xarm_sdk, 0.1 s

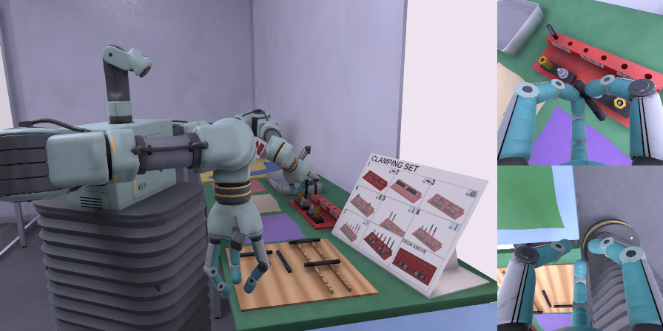R 481 -301 160, 1 0 -100, -100 8 0, 25, tips 0 -21 147, 18 11 147, -18 10 147. L 449 469 133, 22 74 -64, 97 -14 18, 7, tips 0 15 132, 6 -7 131, -7 -7 131. Base. Camera 707 -835 486, -34 92 -20, 94 34 -3
right.set_servo_cartesian([481.1, -301.4, 159.7, -179.7, 0.1, -94.4])
right.set_gripper_position(152)
right.move_thumb(0.0, -20.5, 146.9)
right.move_index(18.0, 10.5, 146.6)
right.move_middle(-18.1, 10.3, 146.6)
left.set_servo_cartesian([449.1, 469.3, 133.0, 163.9, -48.5, 94.2])
left.set_gripper_position(39)
left.move_thumb(0.0, 15.3, 131.9)
left.move_index(5.6, -6.6, 131.0)
left.move_middle(-6.9, -7.0, 130.6)
base.move(0.0, 0.0, 0.0)

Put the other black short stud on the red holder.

right.set_servo_cartesian([481.1, -301.3, 159.9, -179.7, 0.1, -94.4])
right.set_gripper_position(155)
right.move_thumb(0.0, -20.6, 146.9)
right.move_index(18.7, 10.4, 146.5)
right.move_middle(-18.2, 10.3, 146.6)
left.set_servo_cartesian([454.3, 523.1, 139.0, 163.1, -57.0, 89.4])
left.set_gripper_position(0)
left.move_thumb(0.0, 6.8, 127.0)
left.move_index(-2.3, 1.5, 123.5)
left.move_middle(-0.6, -0.4, 124.2)
base.move(-0.1, -0.1, 0.0)
